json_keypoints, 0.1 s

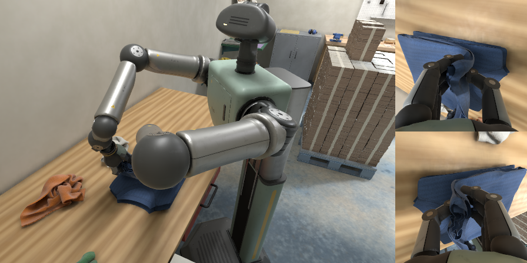R 505 -95 963, -20 -35 -92, -50 -77 40, 4, tips 0 -8 143, 23 8 145, 0 14 148, -23 7 145. L 339 11 962, -21 -34 -92, 51 77 -39, 4, tips 0 7 143, 23 -4 145, 0 -14 149, -23 -7 146. Base. Camera 415 676 1635, -24 -80 -55, -96 27 3
{"right": {"points": [529.1, -53.6, 1073.2, 511.0, -86.1, 958.4, 498.9, -104.9, 968.2], "thumb": [0.0, -7.8, 142.7], "index": [23.0, 8.1, 145.0], "middle": [0.0, 14.3, 147.9], "ring": [-23.0, 7.3, 145.1]}, "left": {"points": [363.5, 51.7, 1072.1, 344.9, 20.5, 957.1, 332.7, 2.1, 966.6], "thumb": [0.0, 7.3, 142.6], "index": [23.0, -4.5, 145.2], "middle": [0.0, -14.4, 148.5], "ring": [-23.0, -7.1, 145.6]}, "base": [0.0, 0.0, 0.000]}

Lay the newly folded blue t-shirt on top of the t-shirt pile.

{"right": {"points": [536.9, -40.3, 1059.2, 516.6, -77.2, 946.4, 506.7, -92.4, 954.9], "thumb": [0.0, 1.3, 138.0], "index": [23.0, 4.2, 143.4], "middle": [0.0, 2.8, 143.6], "ring": [-23.0, 3.4, 143.4]}, "left": {"points": [371.5, 65.4, 1058.0, 350.2, 29.3, 945.1, 340.3, 14.2, 953.6], "thumb": [0.0, -2.4, 137.9], "index": [23.0, -1.4, 143.5], "middle": [0.0, -1.2, 143.1], "ring": [-23.0, -1.9, 143.2]}, "base": [0.2, 0.0, 0.000]}
